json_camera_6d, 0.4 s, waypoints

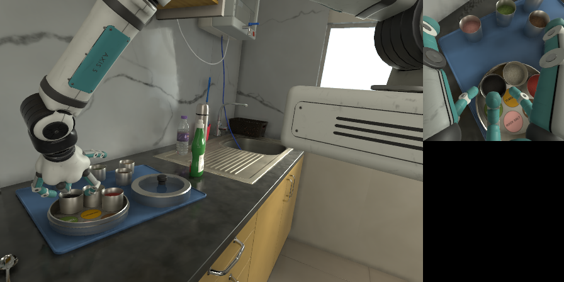R -358 119 623, -25 65 72, 71 63 -32, 104, tips 0 -118 127, 112 -36 130, 24 33 146, 12 -17 93, -39 -12 147. Base. Camera 1204, 9 -97 -22
{"arm": {"position": [-0.358, 0.119, 0.623], "rotation": [0.658, -0.432, 0.617, 0.710, 0.628, -0.317], "gripper": 0.104, "thumb": [0.000, -0.118, 0.127], "index": [0.112, -0.036, 0.130], "middle": [0.024, 0.033, 0.146], "ring": [0.012, -0.017, 0.093], "little": [-0.039, -0.012, 0.147]}, "base": [0.000, 0.000, 0.000]}

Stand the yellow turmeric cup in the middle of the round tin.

{"arm": {"position": [-0.345, 0.063, 0.654], "rotation": [0.660, -0.430, 0.616, 0.709, 0.627, -0.323], "gripper": 0.104, "thumb": [0.000, -0.118, 0.128], "index": [0.112, -0.036, 0.129], "middle": [0.025, 0.034, 0.146], "ring": [0.012, -0.017, 0.094], "little": [-0.039, -0.012, 0.147]}, "base": [0.000, 0.000, 0.000]}
